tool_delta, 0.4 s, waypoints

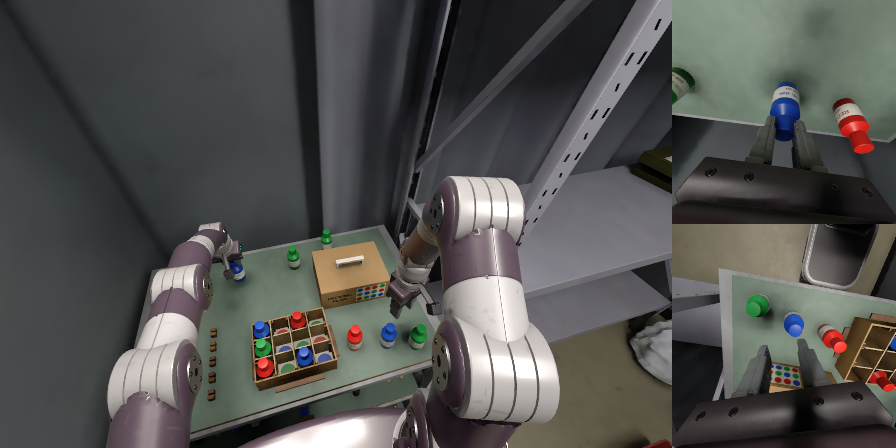R 175 685 398, 0 100 0, -81 0 -58, 38. L -351 764 618, -7 94 35, -98 0 -21, 26. Base. Camera 885, 0 69 73, 100 0 0

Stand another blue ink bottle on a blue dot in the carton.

R501500500500500500500 L507484416501501503495 B500500500
